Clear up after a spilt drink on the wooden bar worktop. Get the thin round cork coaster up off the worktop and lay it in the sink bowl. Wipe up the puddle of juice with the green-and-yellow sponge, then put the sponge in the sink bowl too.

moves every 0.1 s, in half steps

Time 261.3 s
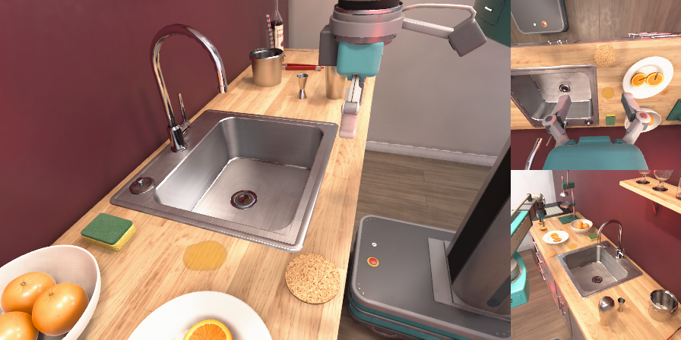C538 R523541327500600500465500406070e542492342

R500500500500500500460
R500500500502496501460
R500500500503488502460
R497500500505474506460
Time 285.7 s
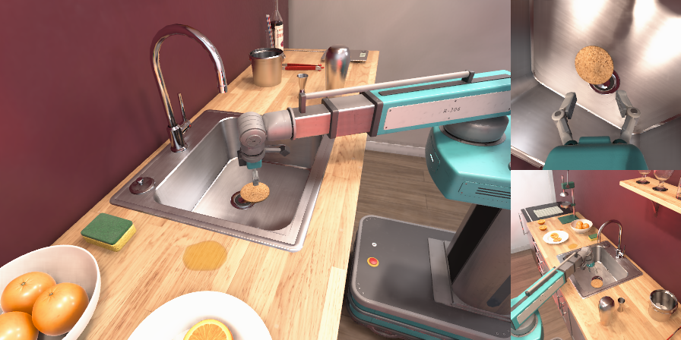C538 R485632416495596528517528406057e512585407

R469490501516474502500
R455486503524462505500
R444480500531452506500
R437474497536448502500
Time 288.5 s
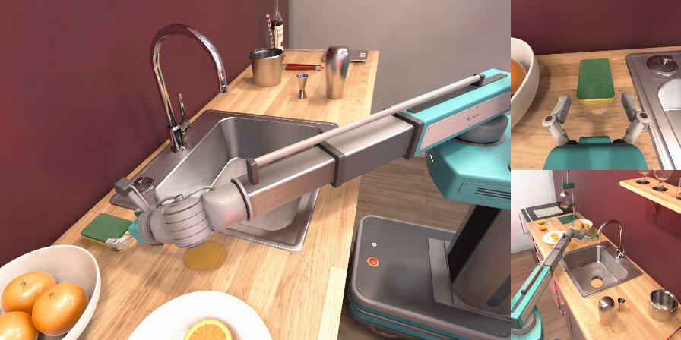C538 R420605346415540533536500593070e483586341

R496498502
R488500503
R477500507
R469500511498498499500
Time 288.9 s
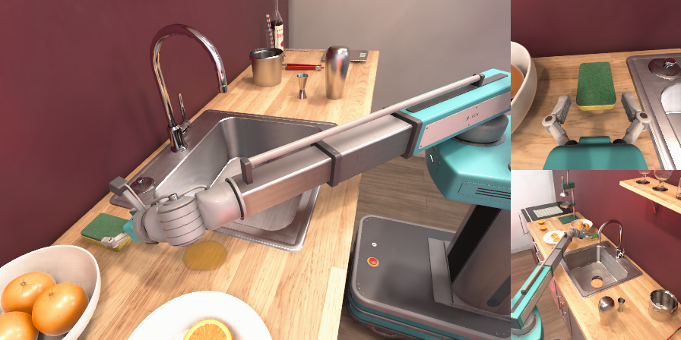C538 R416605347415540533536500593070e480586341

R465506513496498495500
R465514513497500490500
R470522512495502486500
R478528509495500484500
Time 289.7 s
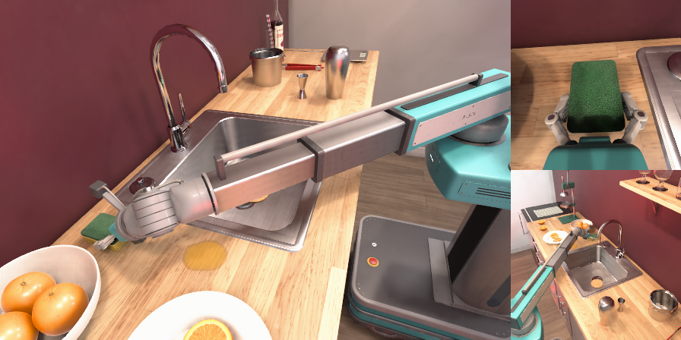C538 R408613350423557530536500593063e468586345

hold
hold
hold
R497500500500500500496
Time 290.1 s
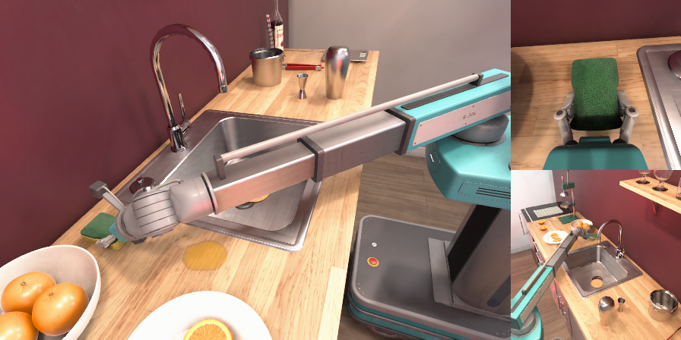C538 R408613350423557530536500593053e468586346

hold
hold
R503496500500500503500
R510490497502500504500
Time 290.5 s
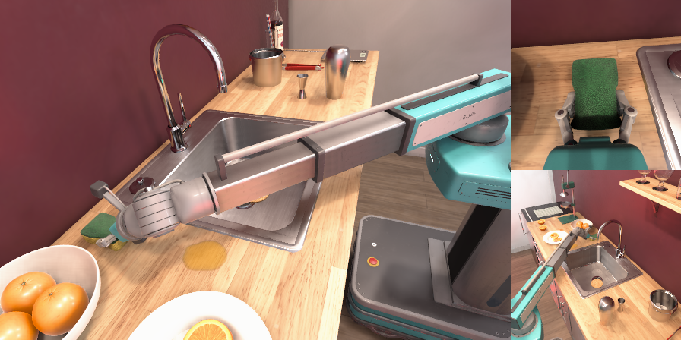C538 R409613350423556530536500593051e468586345

R523484493504500508490
R539482485504500511490
R557484478504500511504
R567488476503500510500
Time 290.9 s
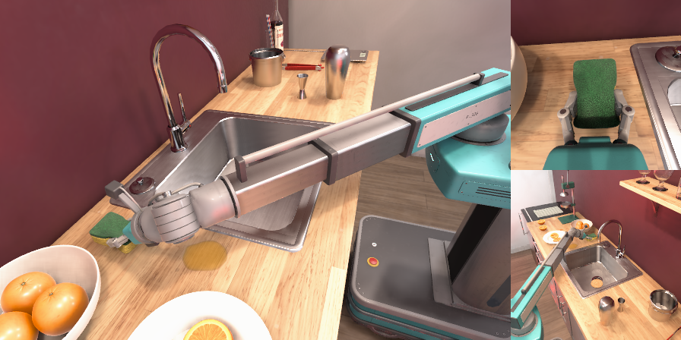C538 R419609346419550531536500593050e478585342

R571494476
R573502478500500500496
R567506481498500496500
R556508483499500494500
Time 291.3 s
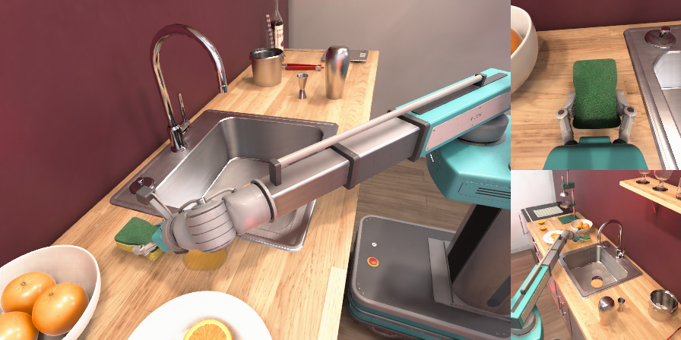C538 R434610341419550531536500593050e493585338

R540506488499500494500
R525504494
R512502497
hold
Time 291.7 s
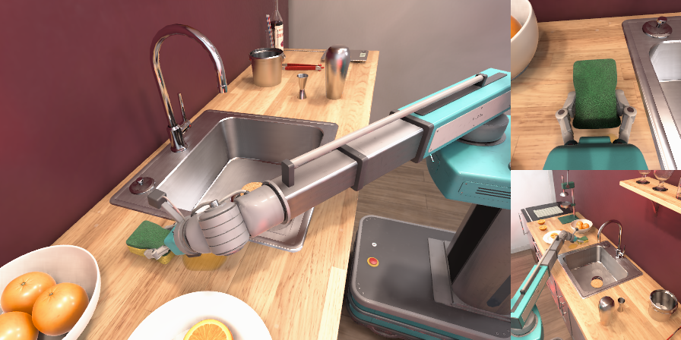C538 R439611339420552531536500593050e498585337

hold
hold
R503502500498500499500
R510506497498500496500
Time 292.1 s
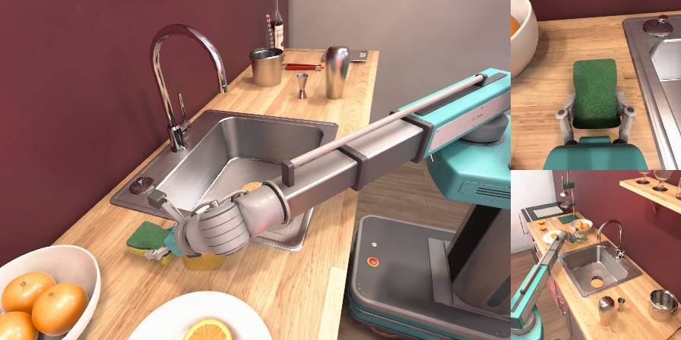C538 R439611339421553530536500593050e498585337

R518510493498500493500
R527512491497500490500
R535512487496500492500
R543510483498500493500
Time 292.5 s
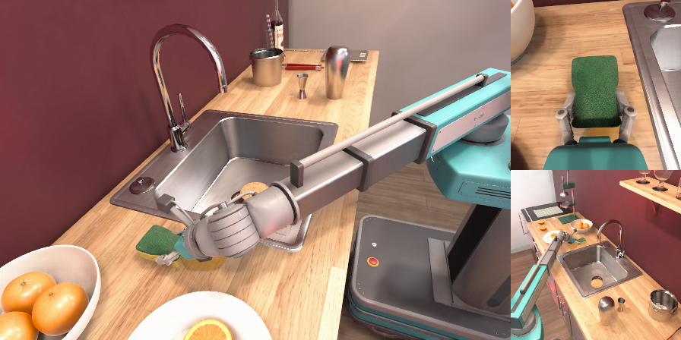C538 R445613337424558529536500593050e502585336

R550506481
R553504480
R552502482498500499500
R551502479
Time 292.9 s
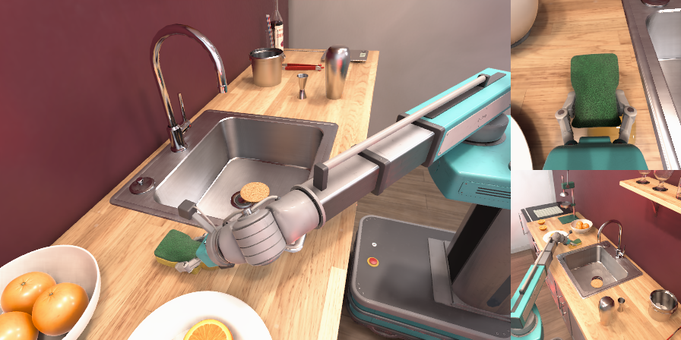C538 R456614333424558529536500593050e511585333

R553502480
R553502480
R552502482
R552502485
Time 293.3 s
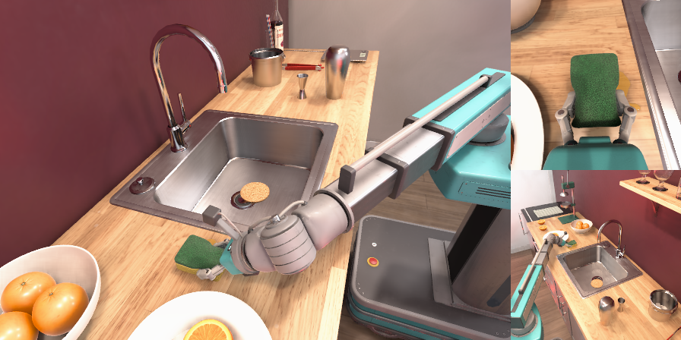C538 R467614329424559529536500593050e522585330

R553502490
R552502497
R544502509
R534500518
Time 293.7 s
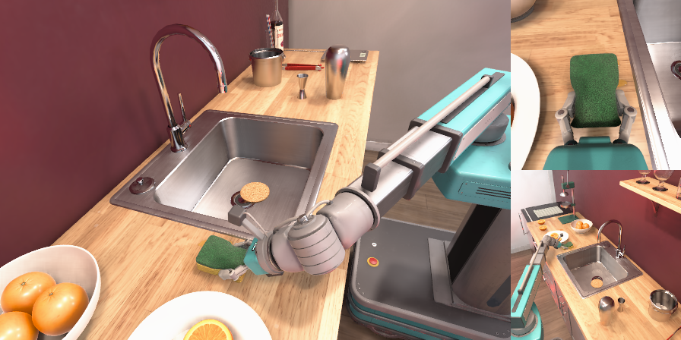C538 R477614329424559529536500593050e531585330

R513502525
R492502530
R470502530501502498490
R455500526501502498490
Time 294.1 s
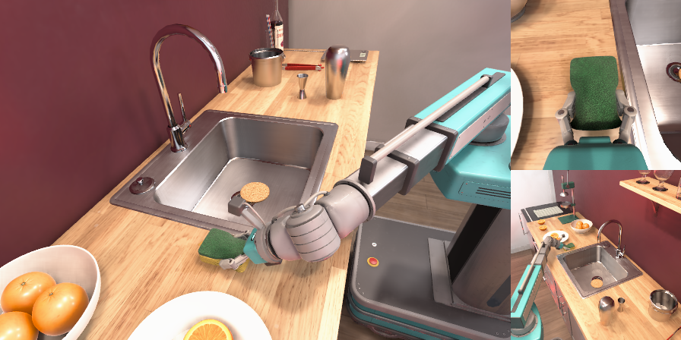C538 R475614335425559529536500593049e531585335

R446500524500500500500
R446500521500500500504
R444502520
R443500519500500500497
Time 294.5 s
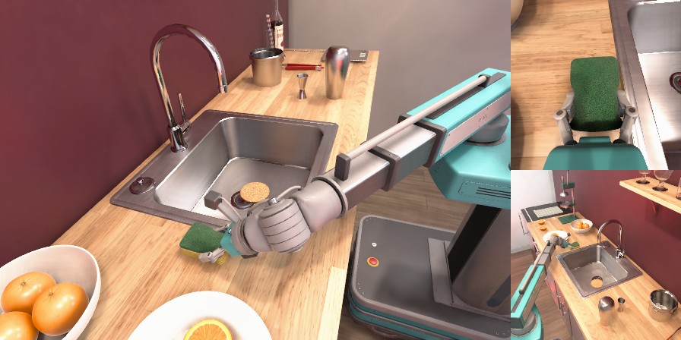C538 R464614339425559529536500593053e521585338

R448500518
R455500516
R469500511500500500490
R478500509500500500490
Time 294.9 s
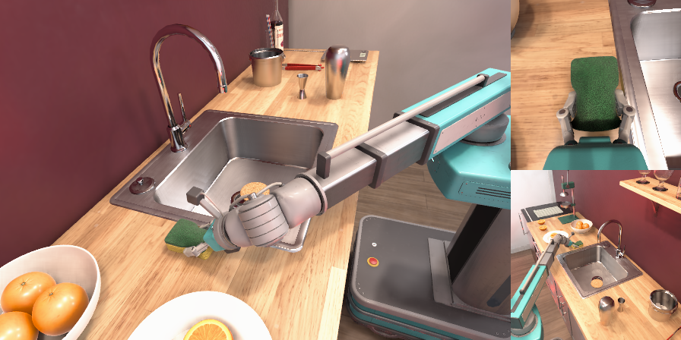C538 R456614342425559529536500593046e514585341

R486500505500500500504
R492502504500500500506
R494500501
R497500500500500500496
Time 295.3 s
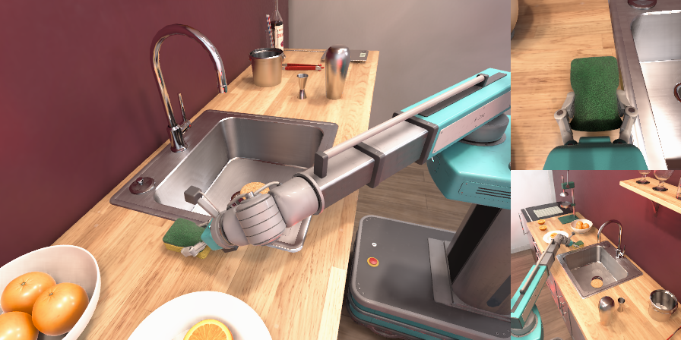C538 R456614342425559529536500593052e513585341

hold
hold
R497500500500500500496
R497500500500500500509
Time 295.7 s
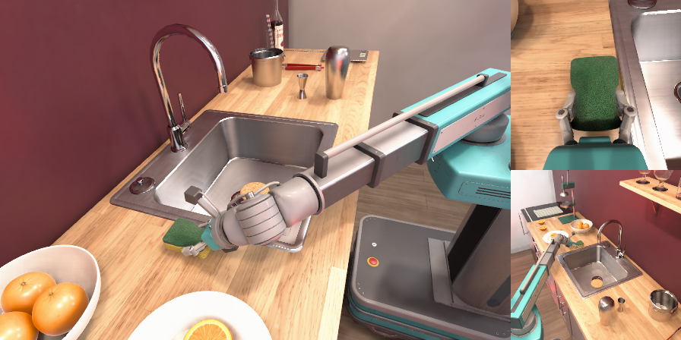C538 R456614342425559529536500593050e513585341

hold
hold
R493494502502500504500
R492488507504500508500
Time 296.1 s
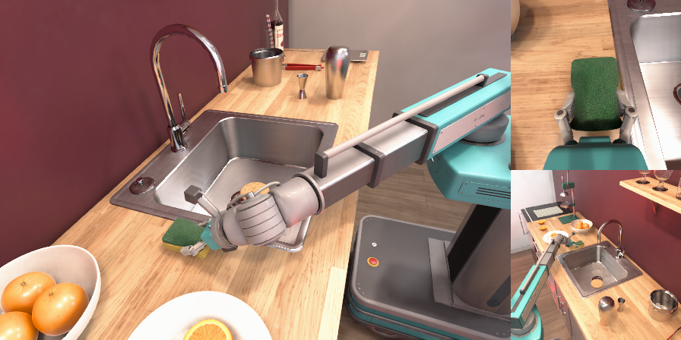C538 R455613343424557529536500593052e513585341

R486478522509502512500
R481468541515504517500
R474464566521506516500
R472466589522510514500
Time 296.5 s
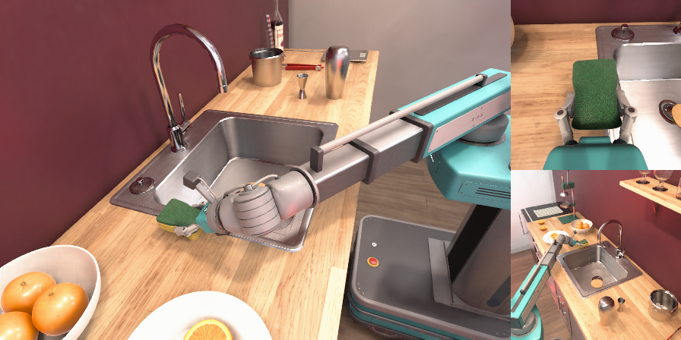C538 R451607354419545539540492591052e512585346

R473474608521514509500
R479484615519516502500
R488500617509520495500
R495516615499522489500
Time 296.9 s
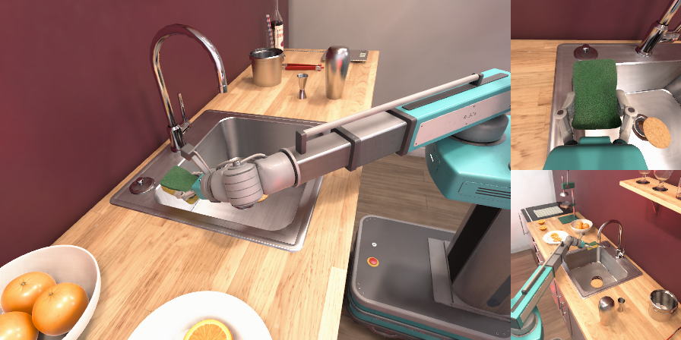C538 R447605376424540552550484585052e506585361

R505534605487524480500
R513548591479526474500
R522556570472524471500
R527560551468522470500
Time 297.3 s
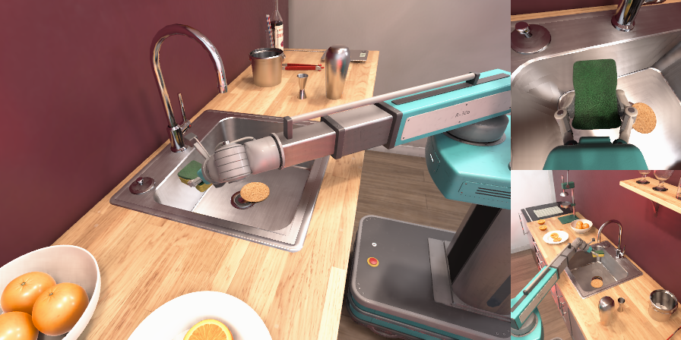C538 R451616398446563555563487577052e501585377

R531558532463518469500
R532554514462516471500
R533550503460514470500
R533544490460510470500
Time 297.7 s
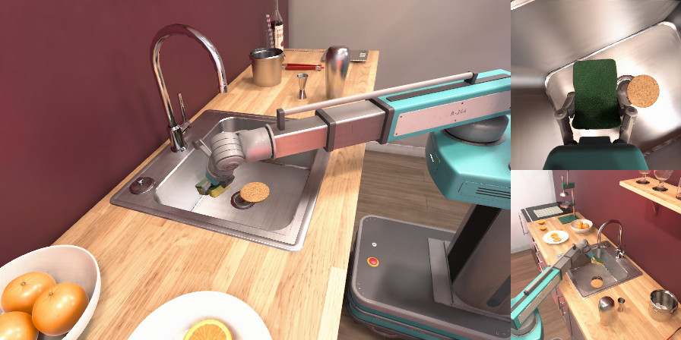C538 R458628400468587538569494572052e498585387

R532536482459508471500
R532528474458508473500
R529520475463506476500
R524512475469504478500
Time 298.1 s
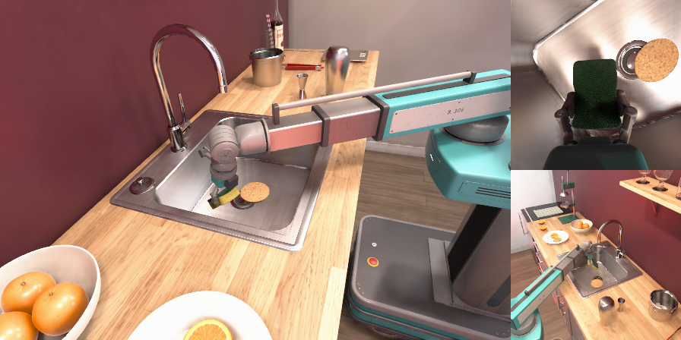C538 R465633395486598512572502569052e495585394

R516508479477502485500
R509502489485500491500
R505500496
R501500498498500499500
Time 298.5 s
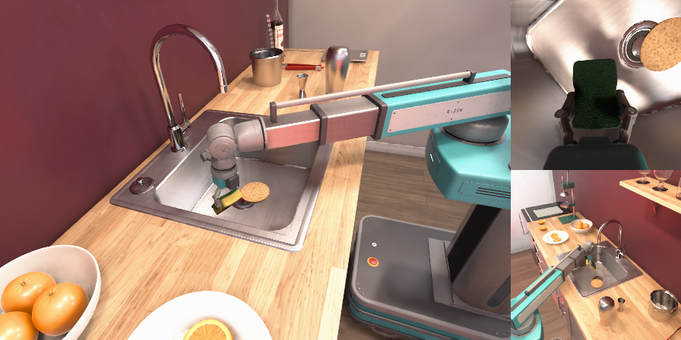C538 R467634393492600502572504569052e494585396

hold
hold
hold
R500510500e500510500
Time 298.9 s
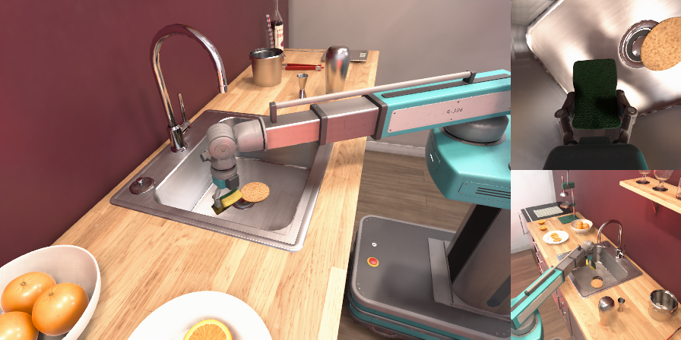C538 R466634392493600502572504569052e494585396

R500526500e500526500
R500542500e500538500
R500548500e500544500
R500548500e500544500
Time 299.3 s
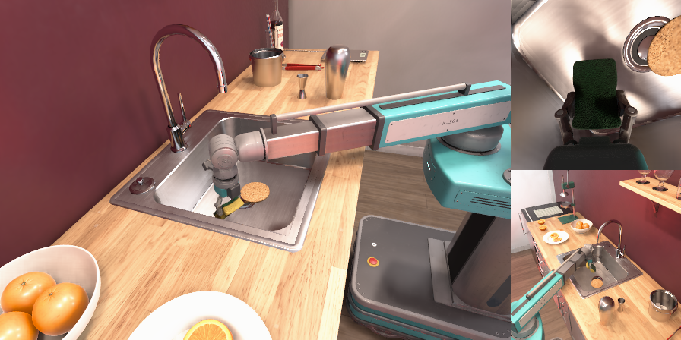C538 R466643392493600502572504569052e494593396

R500538500e502540501
R500522500e502524501
hold
hold
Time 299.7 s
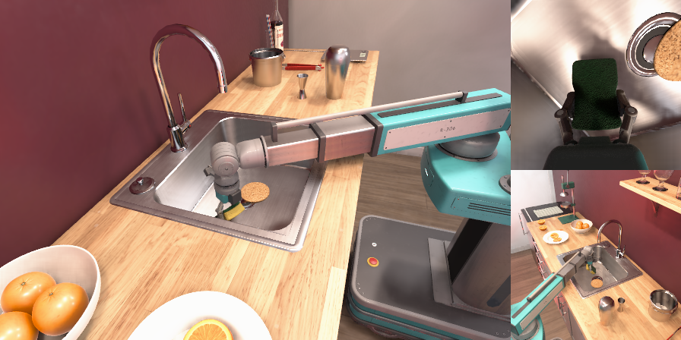C538 R466647392493600502572504569052e494598396

hold
hold
R500500500500500500518
hold
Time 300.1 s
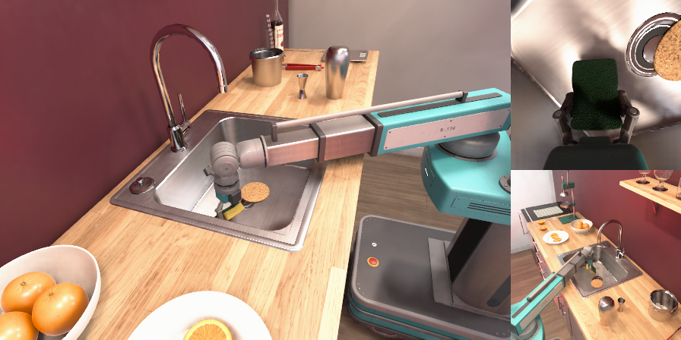C538 R466647392493600502572504569058e494598396

hold
hold
hold
hold
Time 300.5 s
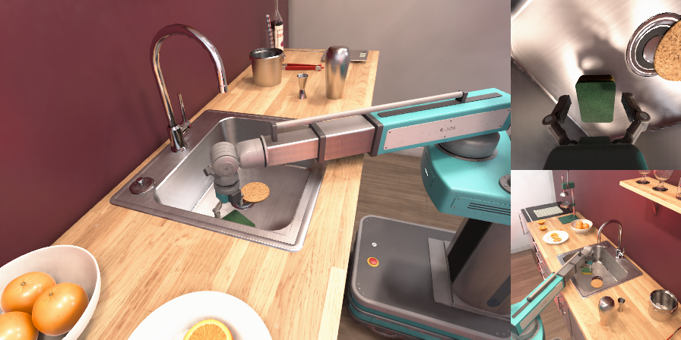C538 R466647392493600502572504569070e494598396

hold
hold
hold
hold
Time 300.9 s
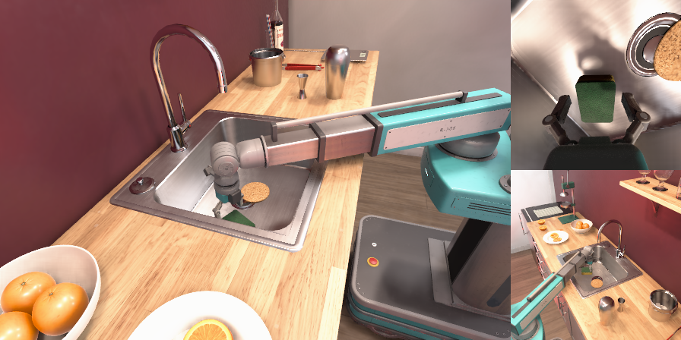C538 R466647392493600502572504569070e494598396

R500492500e502492501
R500478500e502480501
R502464501e502466501
R502454501e502458501
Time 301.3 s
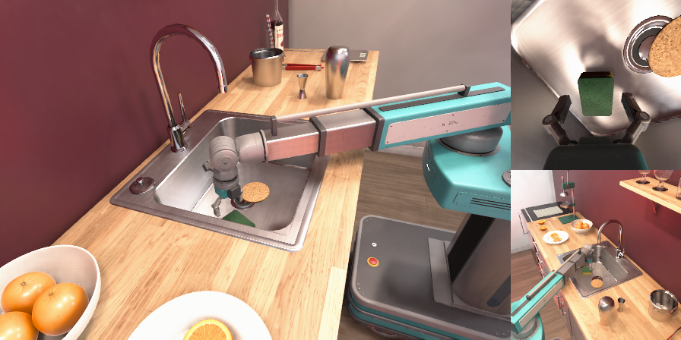C538 R467642392493600502572504569070e494594396

R500444500e502456501
R500442500e500456500
R500444500e500456500
R500444500e500456500
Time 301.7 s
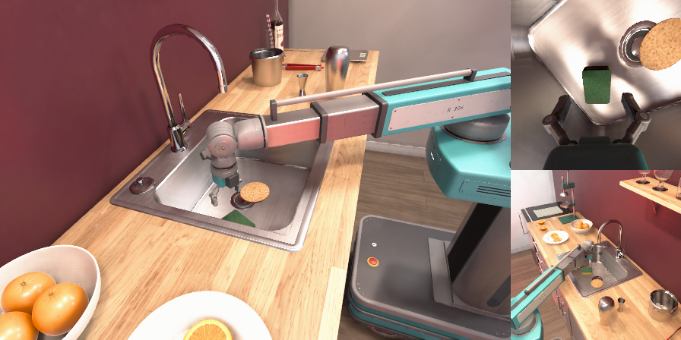C538 R467631392492600502572504569070e494584396

R500444500e500458500
R500442500e500456500
R500444500e500456500
R500442500e500456500
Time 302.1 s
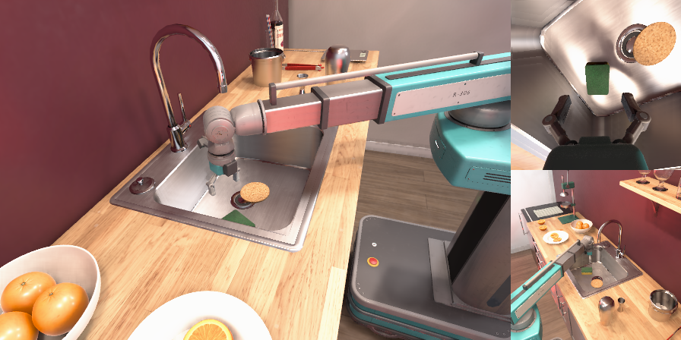C538 R466621392492600502572504569070e494574396

R500444500e500456500
R500448500e500456500
R500460500e499460502
R500476500e500476500
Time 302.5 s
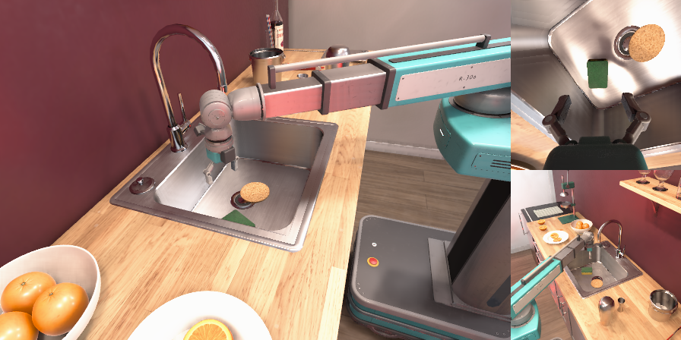C538 R466612392493600502572504569070e494564396

hold
hold
hold
hold
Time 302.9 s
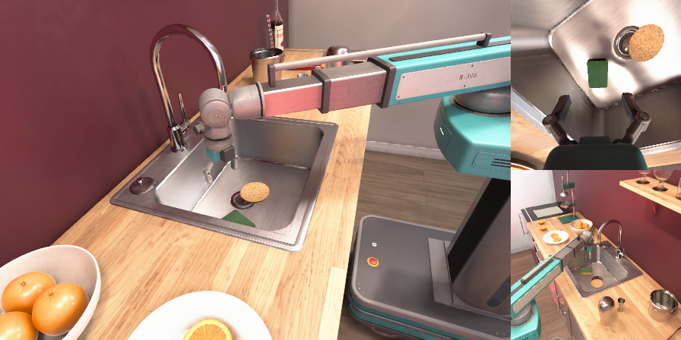C538 R466612392493600502572504569070e494564396

hold
hold
hold
hold
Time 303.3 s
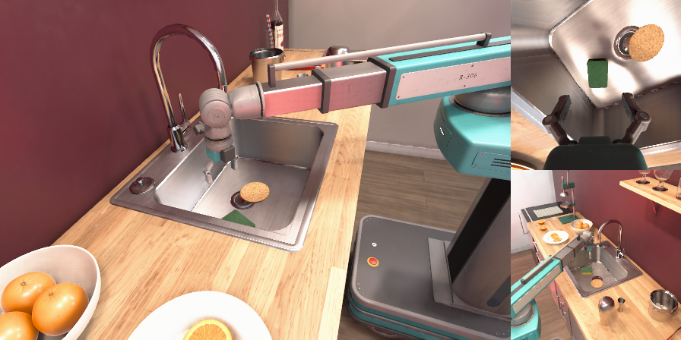C538 R466612392493600502572504569070e494564396

hold
hold
hold
hold
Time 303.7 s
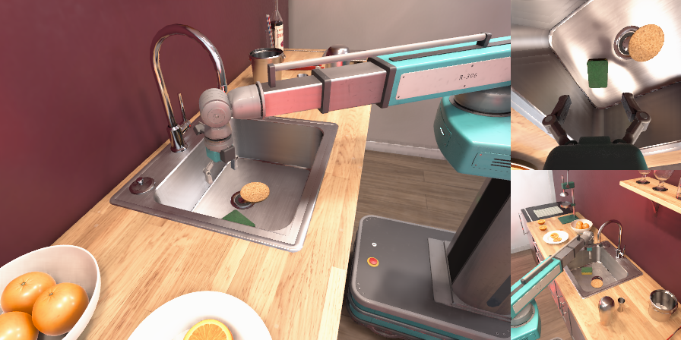C538 R466612392493600502572504569070e494564396

hold
hold
hold
hold
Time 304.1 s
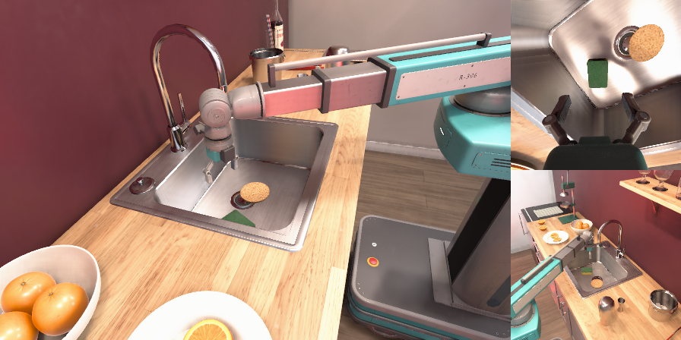C538 R466612392493600502572504569070e494564396

done
